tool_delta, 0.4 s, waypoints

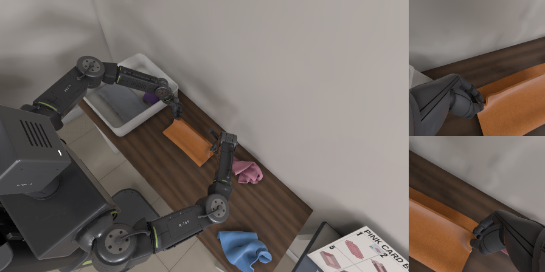R 160 961 418, -50 85 -15, 64 48 61, 0, tips 12 35 103, 18 46 105, 4 46 105, -11 42 102, -24 43 92. L -24 958 589, 7 80 -60, -55 -47 -69, 0, tips 12 -35 103, 19 -46 105, 3 -47 104, -10 -42 102, -23 -44 91. Base. Camera 1828, 11 89 45, 99 -13 0

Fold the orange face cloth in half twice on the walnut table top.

R499518505506502505500t501510496i500493497m499498499r500501500l500501500 L498482506495505493501t503490496i499508497m500501500l500500500 B500500500
